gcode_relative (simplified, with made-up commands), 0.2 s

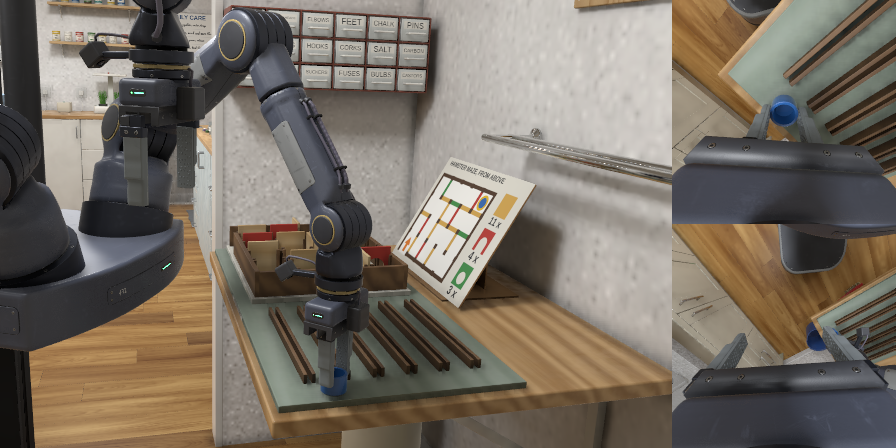R 321 -231 1124, 0 0 -100, 0 100 0, 110. L 490 -28 823, 0 0 -100, 29 96 0, 38. Base. Camera 676 -943 1265, -20 95 -22, 98 22 4

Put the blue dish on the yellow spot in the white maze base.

T2 G91 G1 X0.0 Y0.0 Z0.0 A0.0 B0.0 C0.0 S34.1
